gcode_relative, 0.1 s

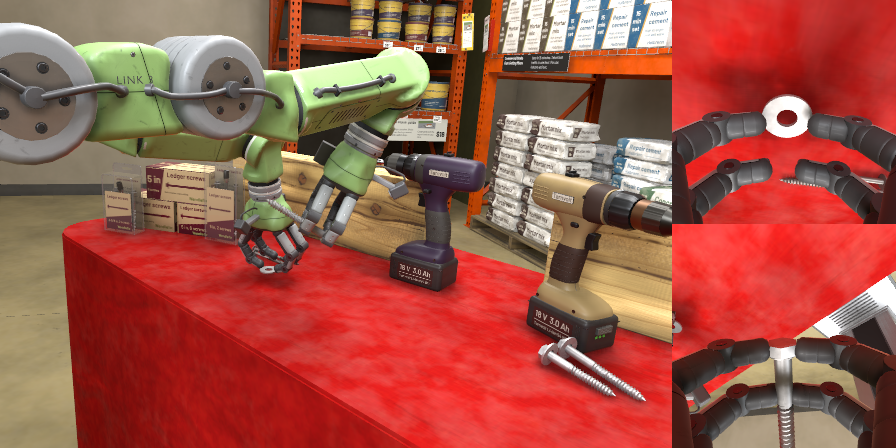R 622 -117 148, -27 33 -90, -72 -70 -4, 13, tips 18 -15 129, 18 14 129, -18 11 129, -18 -10 129. L 722 85 20, 22 5 -97, -24 97 -1, 26, tips 18 23 131, 18 -20 131, -18 -16 130, -18 16 130. Camera 76 -680 382, 70 66 -26, 70 -72 5

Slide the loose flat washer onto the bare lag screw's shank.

T1 G91 G1 X0.0 Y0.0 Z0.0 A0.0 B0.0 C0.0 S0.0
T2 G91 G1 X0.2 Y0.1 Z5.6 A0.0 B0.0 C0.0 S11.4
